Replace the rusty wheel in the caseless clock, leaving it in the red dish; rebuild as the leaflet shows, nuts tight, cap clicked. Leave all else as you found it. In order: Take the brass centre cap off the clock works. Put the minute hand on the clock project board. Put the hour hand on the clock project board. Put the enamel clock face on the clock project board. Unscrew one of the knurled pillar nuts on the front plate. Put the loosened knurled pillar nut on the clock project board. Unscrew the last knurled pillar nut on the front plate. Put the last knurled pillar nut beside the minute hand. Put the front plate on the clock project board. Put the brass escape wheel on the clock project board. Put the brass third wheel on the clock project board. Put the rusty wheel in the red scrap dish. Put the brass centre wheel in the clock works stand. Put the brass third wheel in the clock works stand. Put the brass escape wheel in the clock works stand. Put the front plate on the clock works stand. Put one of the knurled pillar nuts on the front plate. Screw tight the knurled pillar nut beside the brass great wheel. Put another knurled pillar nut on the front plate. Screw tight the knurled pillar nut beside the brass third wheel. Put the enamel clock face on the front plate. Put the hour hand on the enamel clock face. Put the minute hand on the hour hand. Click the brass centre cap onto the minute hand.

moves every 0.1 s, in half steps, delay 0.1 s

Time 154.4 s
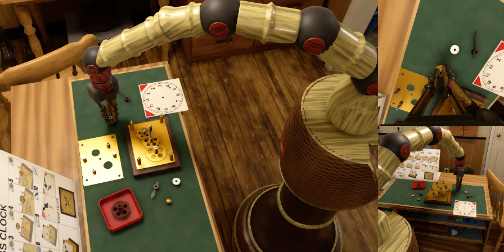C555 R434793459500600499576501565012e524666444

hold
R503496498
hold
hold
R511474498500506500500
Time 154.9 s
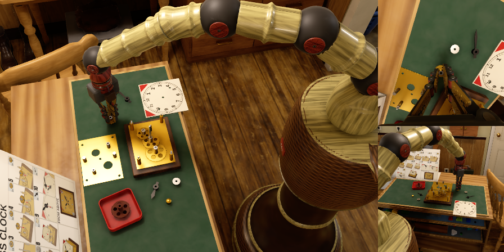C555 R434793458500600499576501565012e524666444

R520448494500512500500
R539424486501528502500
R561418479500542500500
R567416475499548498500
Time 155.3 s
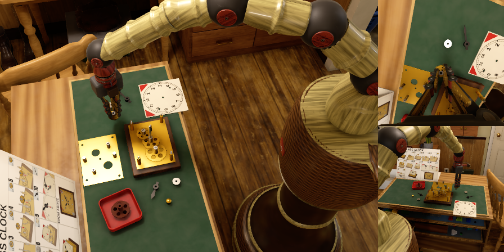C555 R440783456498600500585501553012e528656443

R572426474498550497500
R581452470499550496500
R592478468501550497500
R593502467501548497500
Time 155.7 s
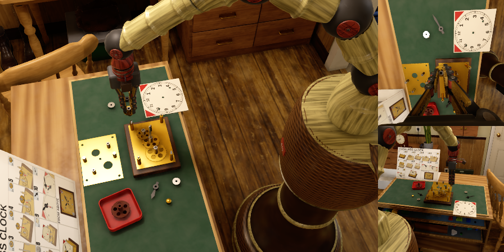C555 R455770451498600500598502520012e539637440

R586516470499544498500
R558522479499528498500
R528518491499514498500
R509514499
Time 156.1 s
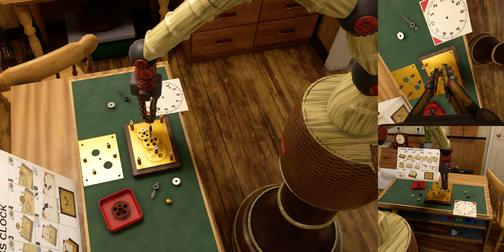C555 R470773445498600500600502494012e547629437

R504512502
hold
R503496501
hold
